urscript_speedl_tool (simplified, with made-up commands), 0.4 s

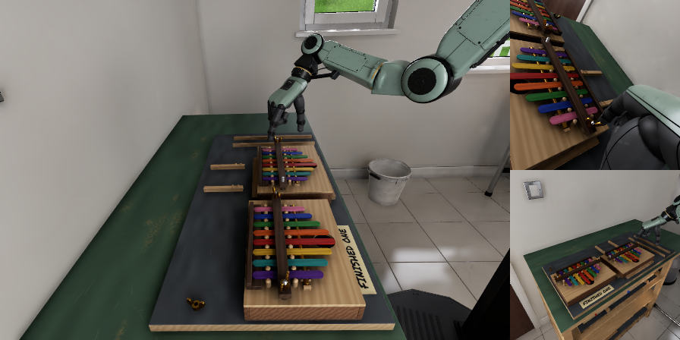R 91 336 822, 0 100 0, -82 0 -57, 70, tips 20 -3 149, 19 121 149, 8 52 90, -13 48 80. Camera 434, -1 50 86, 100 3 0

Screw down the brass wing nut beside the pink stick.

speedl(in_tool([0.002, 0.013, -0.040, 0.00, 0.00, 0.00]), a=5)
rq_move(106)
set_thumb([0.000, 0.000, 0.000])
set_index([-0.002, -0.011, 0.002])
set_middle([0.000, 0.000, 0.000])
set_ring([0.000, 0.000, 0.000])
